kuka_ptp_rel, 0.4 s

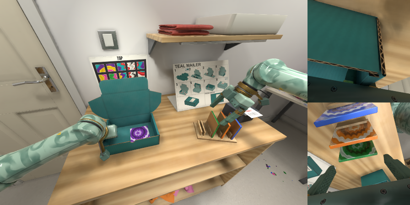R joints 114 85 -91 105 141 -97 -19, 478 -395 132, 15 39 -91, -93 36 0, 110. L joints 78 32 -73 114 75 -111 107, 571 108 21, 53 -2 -85, 3 100 0, 9. Torso joints 198. Base. Head -15 36. Camera 215 -23 445, 78 -21 -59, -26 -97 0

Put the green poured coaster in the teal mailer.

R: PTP_REL {A1 -2.99, A2 0.36, A3 -1.03, A4 0.34, A5 -3.04, A6 4.65, A7 -3.30}
L: GRIP(7.9)
